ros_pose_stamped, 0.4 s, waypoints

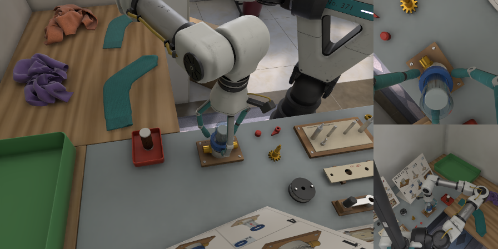R 408 -116 65, 0 0 -100, 95 -32 0, 62, tips 0 -38 199, 33 19 199, -32 18 199. Camera 741 29 593, -48 -37 -80, -61 80 -1
pose: {position: {x: 0.4081, y: -0.1157, z: 0.0645}, orientation: {x: 0.812, y: 0.584, z: 0.000, w: 0.002}}
gripper: {position: 0.0623}
thumb: {thumb_x: 0.0000, thumb_y: -0.0378, thumb_z: 0.1995}
index: {index_x: 0.0327, index_y: 0.0187, index_z: 0.1991}
middle: {middle_x: -0.0323, middle_y: 0.0184, middle_z: 0.1990}

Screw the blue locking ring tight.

pose: {position: {x: 0.4079, y: -0.1149, z: 0.0650}, orientation: {x: 0.469, y: 0.883, z: -0.002, w: 0.000}}
gripper: {position: 0.0562}
thumb: {thumb_x: 0.0000, thumb_y: -0.0328, thumb_z: 0.1995}
index: {index_x: 0.0287, index_y: 0.0167, index_z: 0.1991}
middle: {middle_x: -0.0283, middle_y: 0.0164, middle_z: 0.1990}
